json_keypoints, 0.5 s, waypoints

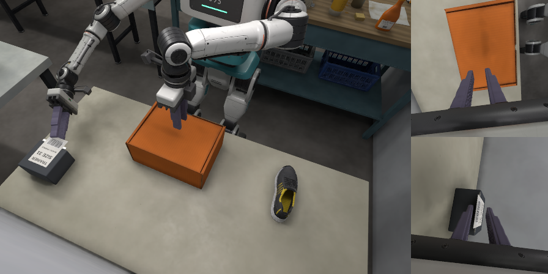R 727 -341 84, 84 50 -20, 22 2 97, 30. L 569 90 258, -1 0 -100, -100 -5 1, 27. Base. Camera 940 330 835, -51 -21 -83, -44 90 4
{"right": {"points": [626.2, -401.1, 108.4, 721.5, -341.6, 59.4, 732.8, -340.4, 108.3]}, "left": {"points": [569.4, 90.8, 378.5, 545.4, 89.1, 258.6, 591.9, 91.3, 258.3]}, "base": [0.0, 0.0, 0.000]}

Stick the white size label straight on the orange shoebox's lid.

{"right": {"points": [627.7, -401.0, 108.6, 726.5, -341.4, 74.1, 731.0, -340.9, 93.8]}, "left": {"points": [571.1, 91.1, 380.9, 549.8, 89.7, 260.6, 596.3, 92.1, 261.3]}, "base": [0.1, 0.0, 0.000]}
